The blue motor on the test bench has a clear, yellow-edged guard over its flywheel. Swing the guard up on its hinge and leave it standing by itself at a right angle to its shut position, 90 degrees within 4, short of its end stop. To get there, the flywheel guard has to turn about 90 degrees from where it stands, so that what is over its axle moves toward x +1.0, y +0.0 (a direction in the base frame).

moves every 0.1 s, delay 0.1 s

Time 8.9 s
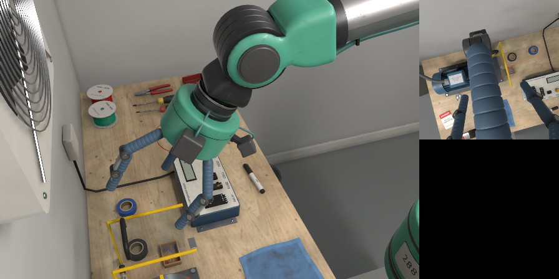C543 R479620345451587491435470570128e639535373

R501499500
hold
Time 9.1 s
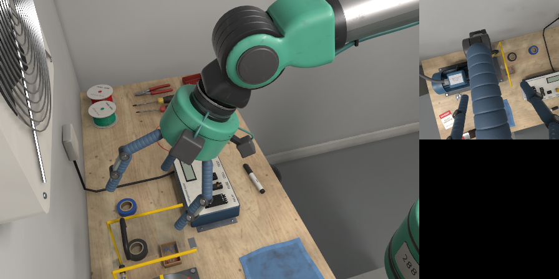C543 R479620345451587491435470570128e639535373

hold
hold
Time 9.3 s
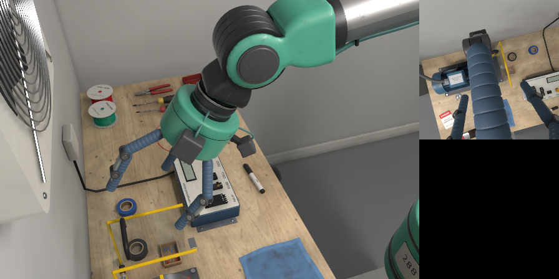C543 R479620345451587491435470570128e639535373

hold
hold
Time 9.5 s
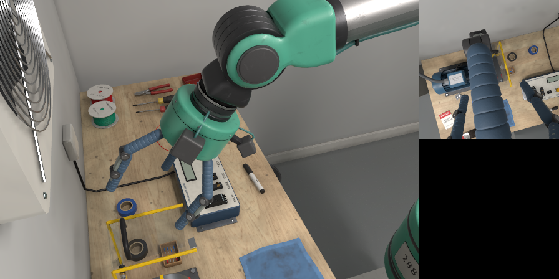C543 R479620345451587491435470570128e639535373

hold
hold
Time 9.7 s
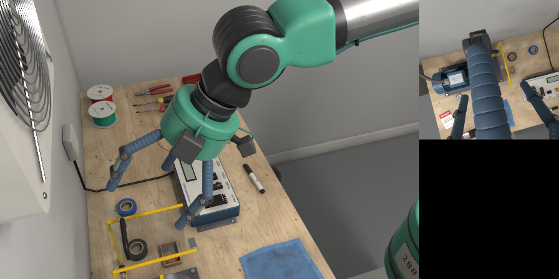C543 R479620345451587491435470570128e639535373

hold
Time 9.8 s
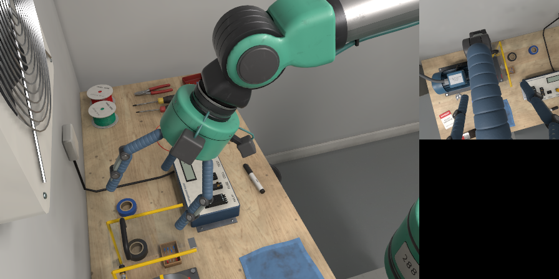C543 R479620345451587491435470570128e639535373

hold
hold
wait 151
done
